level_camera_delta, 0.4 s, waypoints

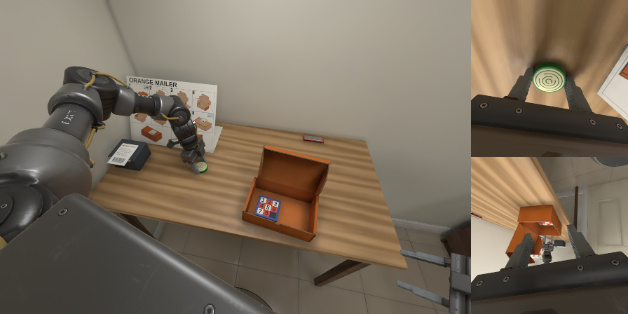R 395 513 97, -55 68 48, -43 27 -86, 60. L -155 670 526, 16 98 -6, 33 1 94, 54. Base. Head 27 49. Camera 688, 0 76 65, 100 0 0

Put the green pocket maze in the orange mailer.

R500500500 L500475501500500500490
